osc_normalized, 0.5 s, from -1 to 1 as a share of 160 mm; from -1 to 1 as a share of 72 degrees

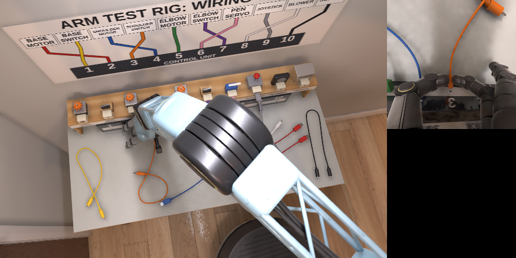R 726 390 33, 11 9 -99, 3 99 10, 4, tips 0 -17 158, 30 94 177, 0 11 161, -30 94 177. Base. Camera 362 338 1157, 28 -8 -96, -27 -96 0

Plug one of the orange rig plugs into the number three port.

[0.049, 0.002, -0.009, 0.000, 0.000, 0.000, 1.00, 0.000, 0.000, 0.000, 0.000, 0.007, -0.007, 0.000, 0.000, 0.000, 0.000, 0.007, -0.007, 0.000, 0.000, 0.000]
